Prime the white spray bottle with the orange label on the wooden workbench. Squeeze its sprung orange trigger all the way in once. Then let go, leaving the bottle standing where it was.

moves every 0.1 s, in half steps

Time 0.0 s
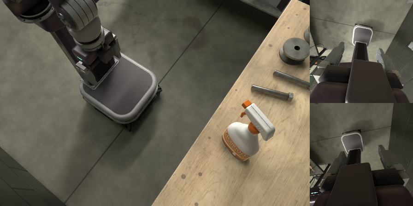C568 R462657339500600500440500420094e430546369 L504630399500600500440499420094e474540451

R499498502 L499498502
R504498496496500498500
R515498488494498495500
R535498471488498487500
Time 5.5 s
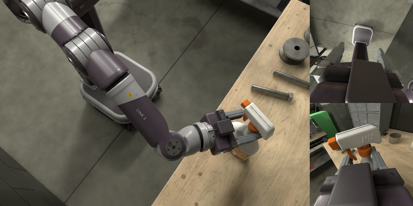C568 R561657296594521526526500404050e462621330 L504630399500600500440499420094e473540451

R497496505500500500490
R498496504500500500490
R498496504500500500490
R498496504500500500490
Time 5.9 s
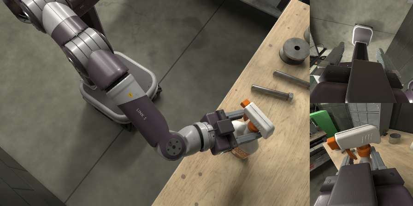C568 R561657296594521526526499404051e462621330 L504630399500600500440499420094e473540451

hold
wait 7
R496494504502500501540
R496494504502500501540
R496496503502500501534
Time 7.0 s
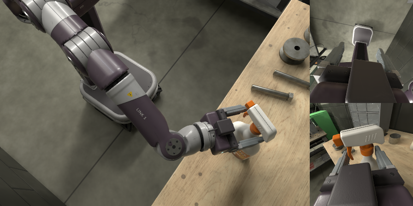C568 R561656296594521526526500404089e462620330 L504630399500600500440499420094e473540451

hold
R495500502
R482498500
R464498495
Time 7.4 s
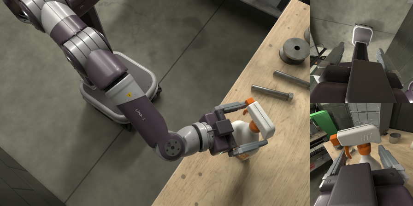C568 R560657296594521526526500404094e462619329 L504630399500600500440499420094e473540451

R438496489
R417496483
R405496479
R410496479
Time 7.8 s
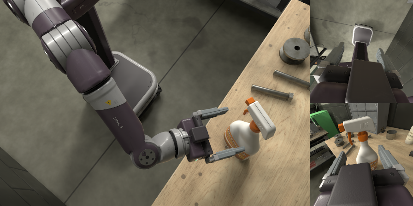C568 R544657292594521525526500403094e455608325 L504630399500600500440499420094e473540451

R429496484
R453498492500498500500
R476498499
R492500503
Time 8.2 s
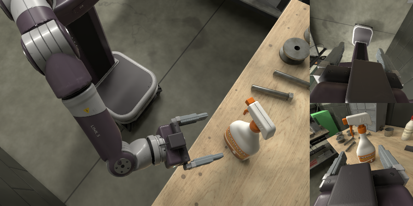C568 R533657289594521526526500403094e449605322 L504630399500600500440499420094e474540451

hold
hold
hold
hold
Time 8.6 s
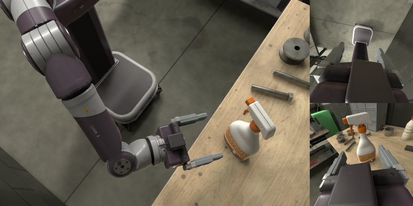C568 R533657289594521526526500404094e449605322 L504630399500600500440499420094e473540451

hold
hold
hold
hold
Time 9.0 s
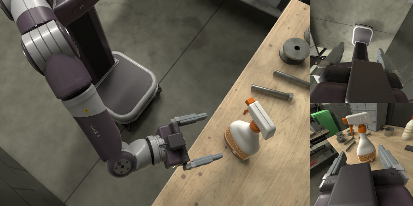C568 R533657289594521526526500404094e449605322 L504630399500600500440499420094e473540451

done
